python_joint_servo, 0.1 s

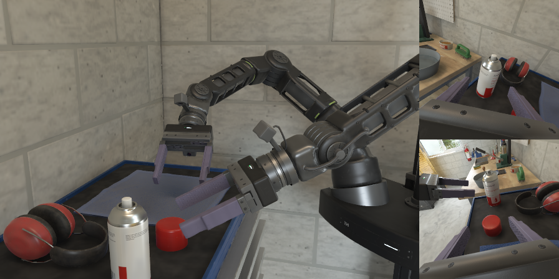R joints 59 33 65 99 1 33 -65, 636 -145 116, 52 67 -53, 79 -61 0, 90. L joints -26 25 -15 106 -9 -10 -6, 711 43 126, 85 -32 -42, -35 -94 0, 90. Torso joints 540. Camera 964 579 408, -47 -85 -25, -87 49 0
right.servo_j([1.021, 0.568, 1.138, 1.726, 0.024, 0.582, -1.142])
right.gripper.move(0.090)
left.servo_j([-0.450, 0.436, -0.255, 1.843, -0.158, -0.171, -0.113])
left.gripper.move(0.090)
torso.move(0.540)

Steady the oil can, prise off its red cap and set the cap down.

right.servo_j([1.020, 0.571, 1.138, 1.724, 0.023, 0.583, -1.143])
left.servo_j([-0.460, 0.415, -0.264, 1.858, -0.154, -0.162, -0.118])
